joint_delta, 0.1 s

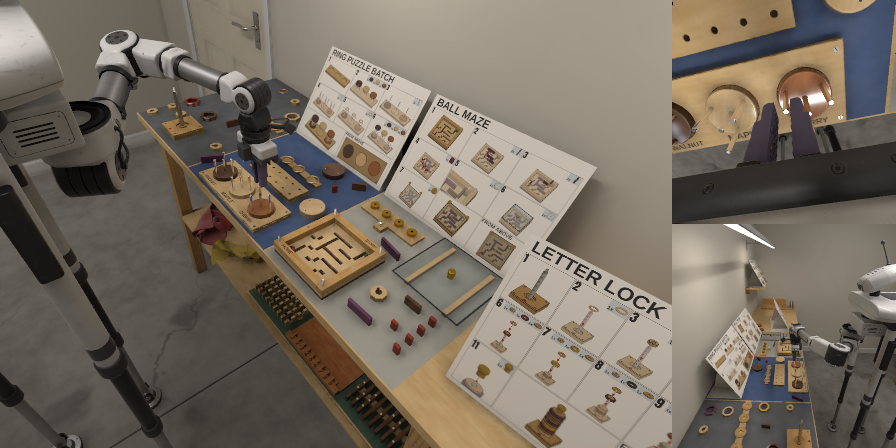R joints -63 104 83 133 75 85 111, 585 -29 90, 0 0 -100, 0 -100 0, 14. Torso joints 612. Base. Camera 181 -800 696, 49 57 -66, 78 -63 4

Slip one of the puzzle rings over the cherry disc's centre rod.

R521509494440485515536538 T499 B500500500
